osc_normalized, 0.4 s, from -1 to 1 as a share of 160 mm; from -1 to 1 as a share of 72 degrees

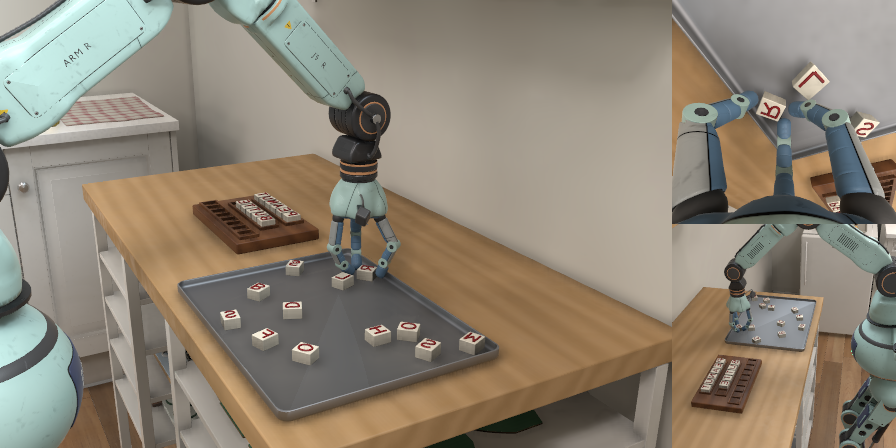R 556 43 904, -1 1 -100, -57 82 1, 31, tips 0 -41 146, 13 7 146, -13 8 147. Base. Camera 1 -952 1377, 43 84 -33, 89 -46 -1

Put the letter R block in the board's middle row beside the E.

[0.000, 0.000, 0.000, 0.000, 0.000, 0.000, 0.87, 0.000, 0.036, 0.001, -0.014, -0.013, 0.001, 0.017, -0.011, -0.003, 0.000, 0.000, 0.000]
